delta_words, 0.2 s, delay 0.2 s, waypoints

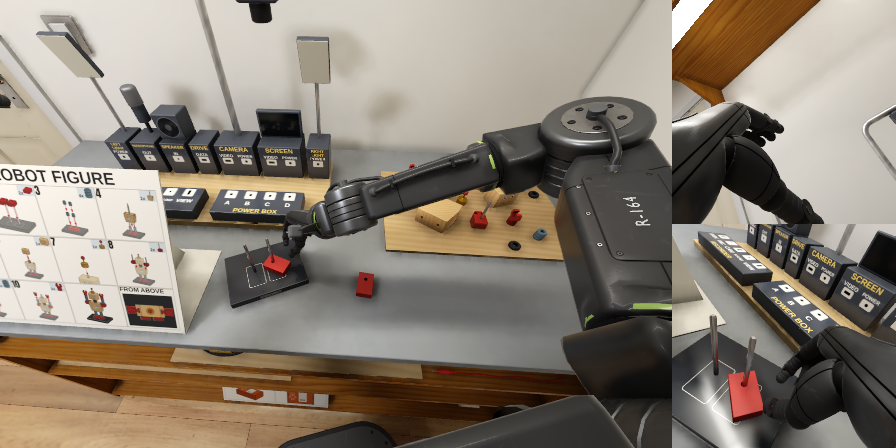R -95 443 335, -36 91 -19, -46 1 89, 10, tips 13 24 104, 13 55 105, 5 37 63, -8 34 55, -18 33 50. L -375 84 317, 7 41 91, 13 90 -41, 81, tips 13 10 103, 18 -89 104, 3 -90 105, -11 -90 102, -24 -88 86. Base. Head -12 48. Camera 1346, 0 74 67, 100 0 0

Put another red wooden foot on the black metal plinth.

R left 9 up 4 away 6 ccw 19 open 1t500500500i500500500m500500500r500500500l500500500 L right 1 tipaway 0 B500500500
